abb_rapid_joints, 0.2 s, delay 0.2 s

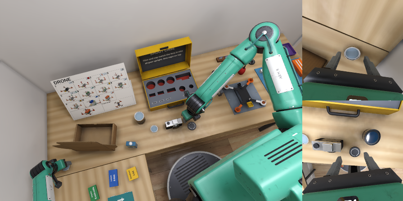R joints 106 21 -123 125 -93 59 -79, 400 -60 110, 0 -1 -100, 0 -100 1, 67. L joints 95 76 -125 71 -75 53 -13, 541 703 35, 17 -2 -99, 5 100 -1, 69. Torso joints 654. Base. Camera 189 226 1097, 39 -14 -91, -49 -87 -8
T_ROB_R: MoveAbsJ [106.3,20.7,-123.3,125.4,-93.1,59.3,-78.9], vmax, fine, tool0;
T_ROB_R: g_MoveTo 66.7;
T_ROB_L: MoveAbsJ [95.0,76.3,-125.1,70.9,-75.1,52.6,-13.2], vmax, fine, tool0;
T_ROB_L: g_MoveTo 69.1;
Set_torso [654.3];
Set_base [0.0,0.0,0.0];

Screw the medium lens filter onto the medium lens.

T_ROB_R: MoveAbsJ [106.3,20.6,-123.3,125.6,-93.2,59.3,-78.7], vmax, fine, tool0;
T_ROB_L: MoveAbsJ [93.3,71.4,-123.1,65.5,-75.8,63.1,-8.2], vmax, fine, tool0;
